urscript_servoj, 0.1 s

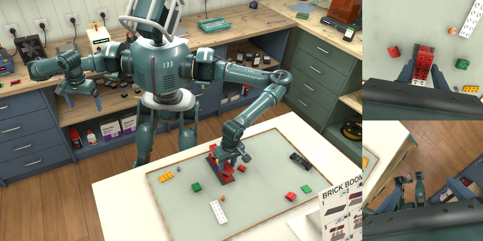R joints 98 57 -64 120 -68 115 -111, 344 -234 286, 0 0 -100, 0 -100 0, 110. L joints 108 74 -117 114 -90 79 72, 392 354 86, 0 0 -100, 55 -84 0, 43. Torso joints 380. Base. Camera 1065 306 958, -71 -15 -68, -18 98 -2
servoj([1.7119, 0.9889, -1.1204, 2.0936, -1.1915, 2.0114, -1.9330]) # right
rq_move(0) # right
servoj([1.8904, 1.2982, -2.0421, 1.9945, -1.5625, 1.3861, 1.2577]) # left
rq_move(156) # left
set_torso([0.380])
set_base([0.000, 0.000, 0.0000])

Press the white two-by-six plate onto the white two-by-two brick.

servoj([1.7111, 0.9905, -1.1204, 2.0956, -1.1920, 2.0101, -1.9330]) # right
servoj([1.9059, 1.3036, -2.0283, 1.9995, -1.5492, 1.4109, 1.2568]) # left
set_base([0.000, 0.000, 0.0002])
